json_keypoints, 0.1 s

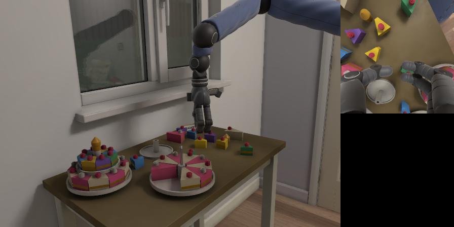R 726 -231 101, -1 1 -100, -35 94 1, 19, tips 0 -22 158, 15 20 160, -15 20 160. Base. Camera 595 790 441, 23 -94 -25, -97 -23 -4
{"arm": {"points": [726.6, -231.8, 221.1, 732.7, -249.0, 100.9, 719.1, -212.5, 101.3], "thumb": [0.0, -21.8, 158.0], "index": [15.2, 19.7, 160.0], "middle": [-15.2, 19.8, 159.6]}, "base": [0.0, 0.0, 0.000]}

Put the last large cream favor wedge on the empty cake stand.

{"arm": {"points": [703.9, -281.6, 217.7, 708.6, -299.9, 97.6, 696.3, -262.8, 97.9], "thumb": [0.0, -22.0, 158.1], "index": [15.2, 18.9, 160.0], "middle": [-15.2, 19.4, 159.5]}}
